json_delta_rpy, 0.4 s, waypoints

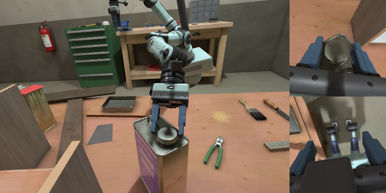R 363 3 486, 0 0 -100, 0 -100 0, 94. L 34 940 269, 13 81 -58, 99 -16 0, 56. Camera 41 1247 520, 12 -89 -45, -99 -9 -8

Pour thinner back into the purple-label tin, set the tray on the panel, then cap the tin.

{"right": {"position": {"x": 0.1, "y": -0.1, "z": -0.1}}, "left": {"position": {"x": 0.7, "y": 0.5, "z": 2.0}, "rotation": {"roll": 0.5, "pitch": 0.1, "yaw": 23.9}}}
